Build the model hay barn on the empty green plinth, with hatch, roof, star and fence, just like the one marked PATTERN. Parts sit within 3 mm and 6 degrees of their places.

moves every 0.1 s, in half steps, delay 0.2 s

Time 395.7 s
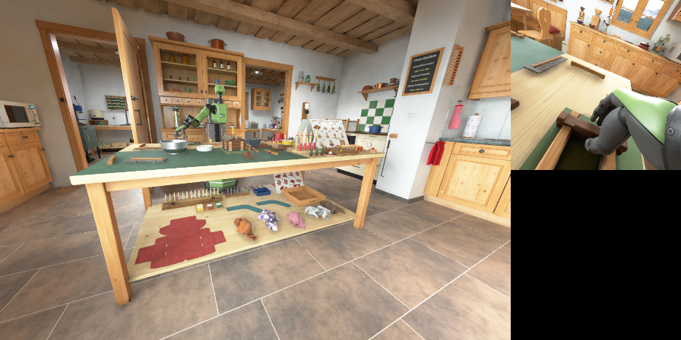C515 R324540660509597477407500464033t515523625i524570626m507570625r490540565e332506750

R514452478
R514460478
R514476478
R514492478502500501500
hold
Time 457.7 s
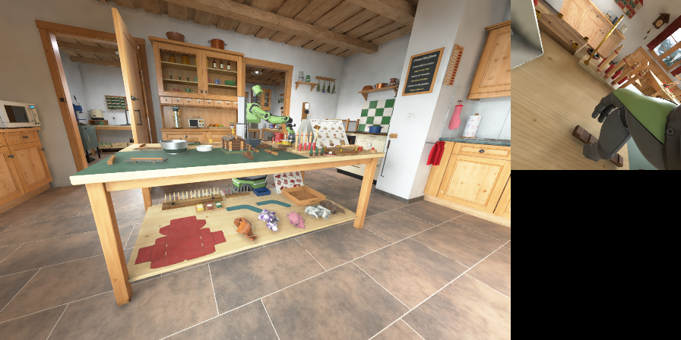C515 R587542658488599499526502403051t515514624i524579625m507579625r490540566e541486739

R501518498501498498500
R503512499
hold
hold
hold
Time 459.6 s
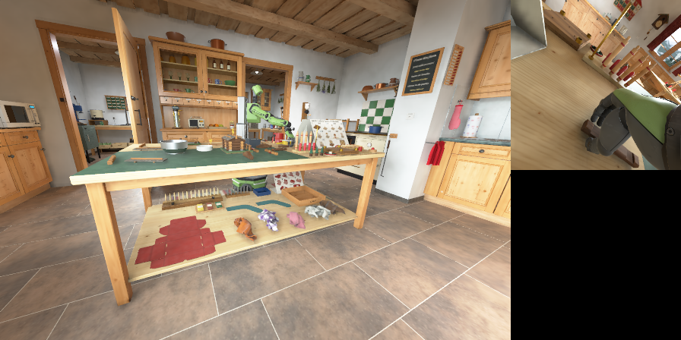C515 R587550658491600497527500404031t515524624i523570625m506570625r490540565e541486740

Rt500505500
Rt500505500i500494500m500494500
Ri500495500m500495500
Rt500504500i500495500m500495500
Rt499504500i500494500m500494500
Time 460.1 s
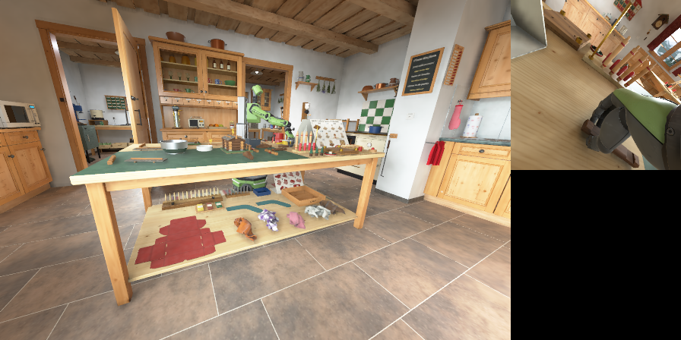C515 R587550658491600497527500404021t516528624i524564626m506564625r490540566e541486740

Rt500501500i500498500m500499500
Rt500507498i499497499m500497498r500500499
Rt501514496i499495498m499495497r500500497
Rt502517494i499493497m499493496
Rr500500497
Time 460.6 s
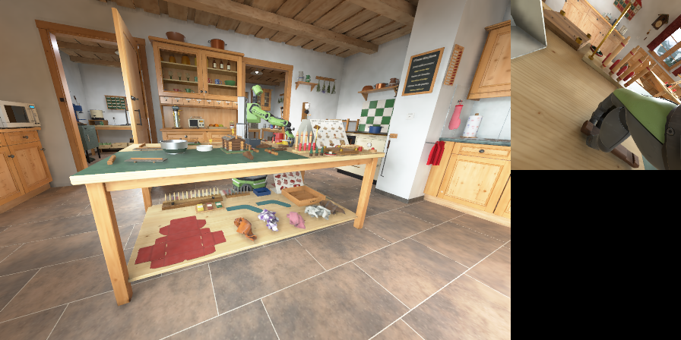C515 R587550658491600497527500404016t515530624i523561626m507561625r490540565e541486740

Rt501516495i499491497m500491497r500500497
hold
Rr500500497
hold
Rr500501497
hold
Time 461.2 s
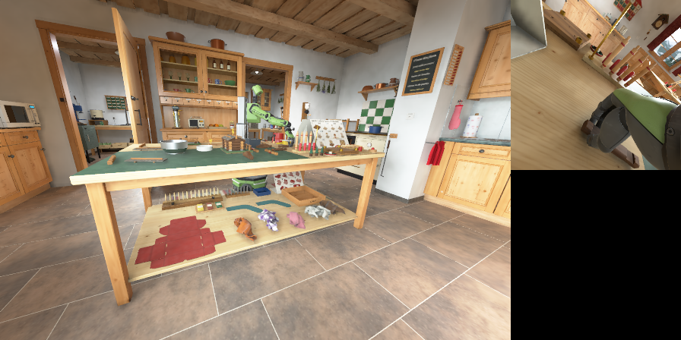C515 R587550658491600497527500404015t515530624i524560625m507560626r490540560e541486740

hold
Rt502516495r500501498
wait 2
R500502500502502501500r500501499
hold
R502500501500504500500
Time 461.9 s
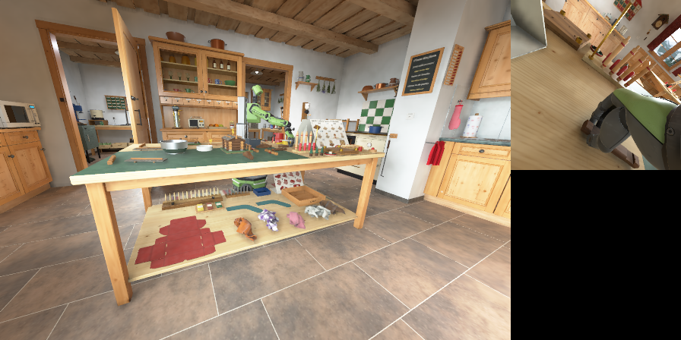C515 R587550658491600498526500404015t516530624i524560625m507560626r490542556e541486740

hold
R500500500500504500500
R500500500500504500500
R498502499500504500500
R500502500500504500500
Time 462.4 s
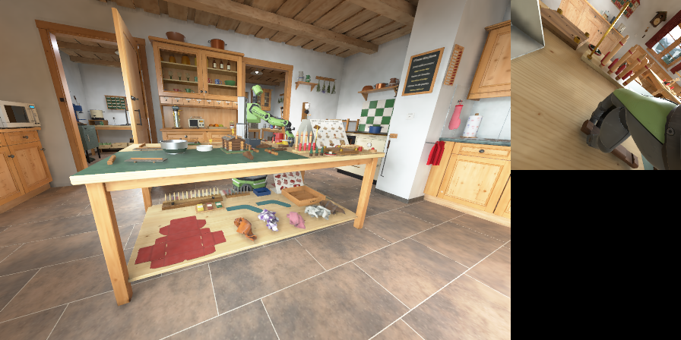C515 R587549658491600498524500403015t516530624i524560625m507560626r490543555e541488740

R499502502
R501502503500504500500
R501502503
R499502502500504500500
R499502502500504500500
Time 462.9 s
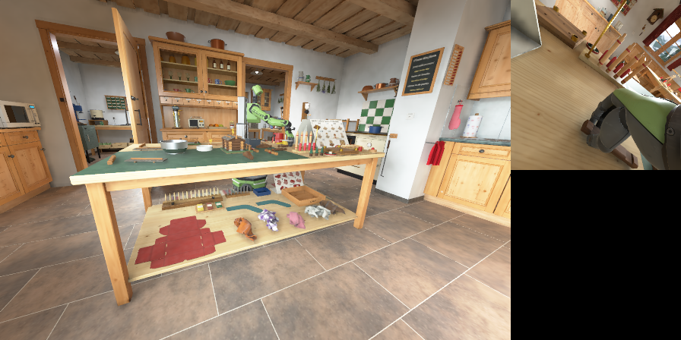C515 R587549659491600498520500402015t516530624i524560625m507560626r490543555e539491741

R498504504500504500500
R500502504498504499500
R499502506498506499500
R498502505500506500500
R497504507500506500500
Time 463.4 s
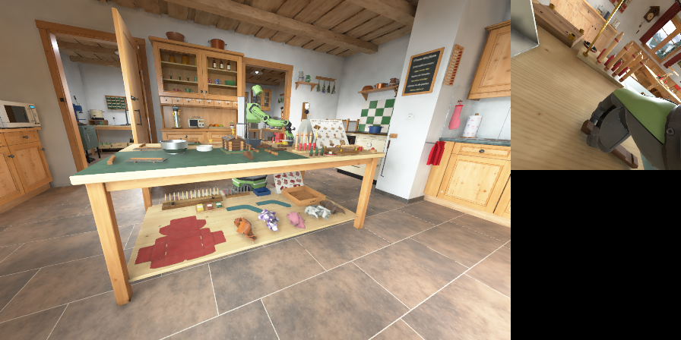C515 R586549660491600497516499401015t516530624i524560625m507560626r490543555e537494741

R497504507500506500500
R499504508
R499502506500504500500
R499502506500504500500
R498502505500504500500
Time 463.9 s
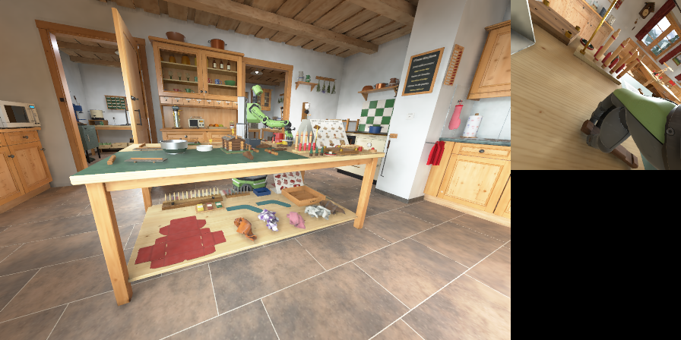C515 R585549662491600498512499401015t516530624i524560625m507560626r490543555e535497741

R498504505500504500500
R498506505500504500500
R499506506t501512497i499494498m499494497
Rt500504499i499498499m500498499
Rt500499500i500501500m500501500
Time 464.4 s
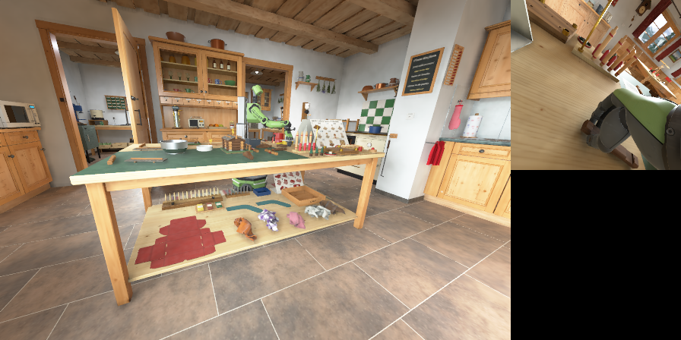C515 R585550664491600498508499400015t516530624i524560625m507560626r490543555e534499742

Rt500498500i500502500m500502500
Rt500497500i500503500m500503500
Rt500496500i500504500m500504500
Rt500492500i500510500m500510500r500498505
Rt500495500r500499506
Rr500500507
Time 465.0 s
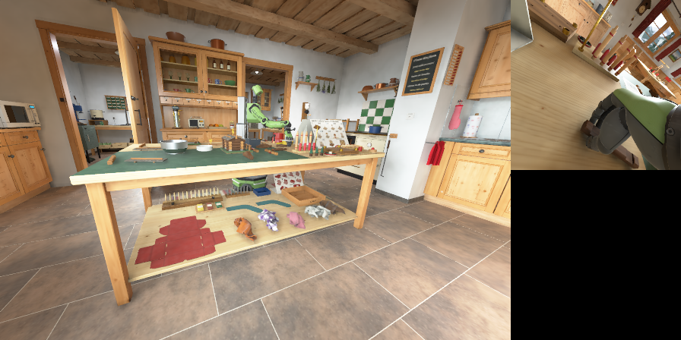C515 R585550664491600498508499400023t515526624i524564625m507564626r490543555e533499742

Rr500499506
hold
Rr500499503
hold
hold
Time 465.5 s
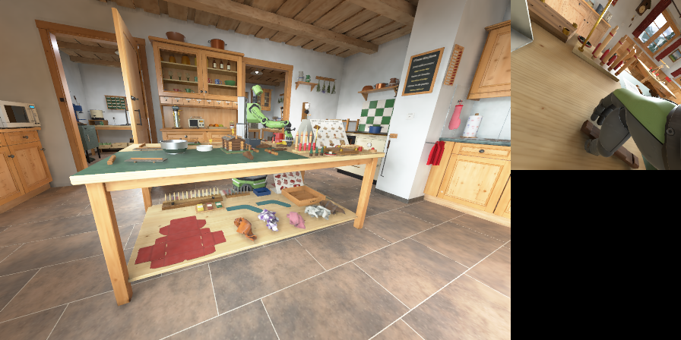C515 R585550664491600498508499400036t515521624i524572625m507572626r490540565e533499742

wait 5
R494500499499500502500
R487498499499500506500
R475498497502500510500
R469500497501500513500
R470502498501500512500
R475506497500500509500
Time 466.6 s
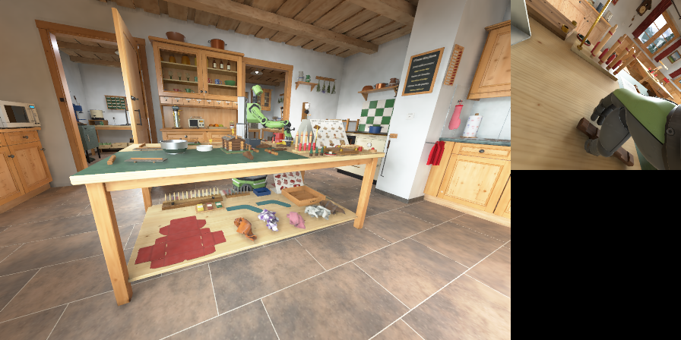C515 R582549664487599498508499400036t515521624i524572625m507572626r490540566e532500741

R481504498500500509500
R486504498
R492504499
R496504498499500502500
hold
